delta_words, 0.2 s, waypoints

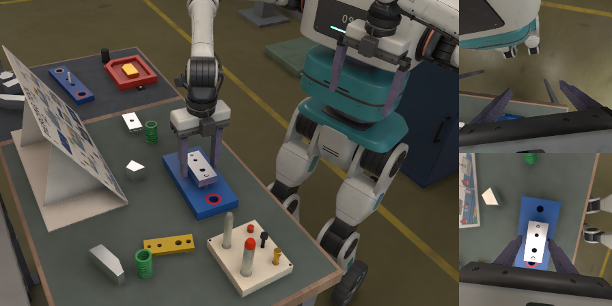R -26 722 816, 0 100 -1, 88 1 47, 70. L 338 539 877, 0 100 0, 74 0 -67, 128. Base. Camera 1634, 4 64 77, 100 -7 0

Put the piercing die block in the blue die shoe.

R right 1 up 11 near 2 tipaway 0 L right 0
